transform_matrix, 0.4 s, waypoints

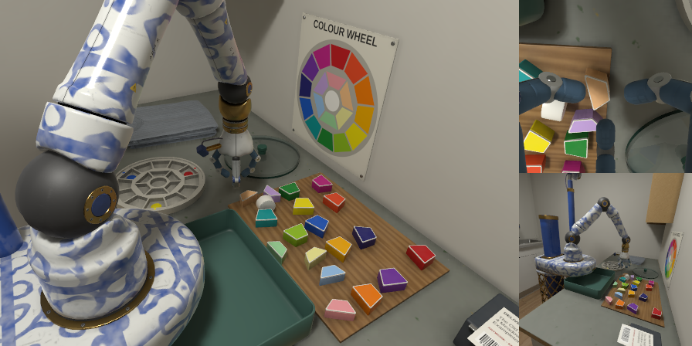R 424 241 90, 0 1 -100, 45 89 1, 37, tips 0 -27 134, 23 13 132, -22 13 132. Base. Camera 71 -413 614, 45 69 -56, 85 -53 3
matrix: -0.891 0.453 0.003 0.424 0.453 0.891 0.006 0.241 0.000 0.007 -1.000 0.090; gripper: 0.037; thumb: 0.000 -0.027 0.134; index: 0.023 0.013 0.132; middle: -0.022 0.013 0.132
base: 0.000 0.000 0.000

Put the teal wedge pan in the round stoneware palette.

matrix: -0.899 0.438 0.001 0.451 0.438 0.899 0.003 0.154 0.001 0.003 -1.000 0.061; gripper: 0.048; thumb: 0.000 -0.031 0.133; index: 0.027 0.016 0.133; middle: -0.027 0.016 0.133
